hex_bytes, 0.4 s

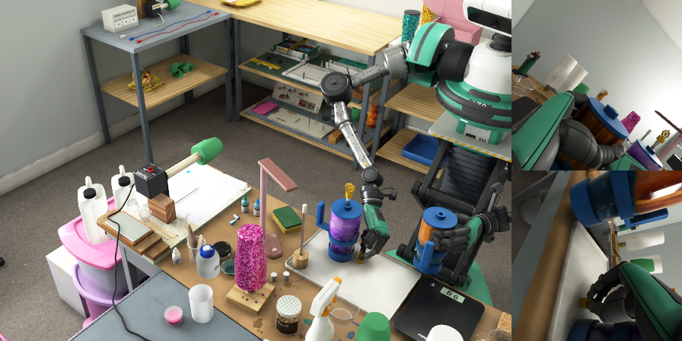R 319 1012 1006, -45 84 -31, 45 -9 -89, 0, tips 15 40 124, 24 54 125, 6 54 125, -10 40 65, -21 39 59. L 479 873 965, -99 5 16, 16 23 96, 69, tips 36 -6 123, 20 -93 124, 3 -89 125, -14 -86 122, -30 -84 110. Base. Camera 1051, 0 58 81, 100 0 0

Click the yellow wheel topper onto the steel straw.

7EA807809800800800FFF8198887867E57997C97F97AD7C78008007E080C8077E88008008008008008006E48008008008008008008008008008008008008087F47FE800800800
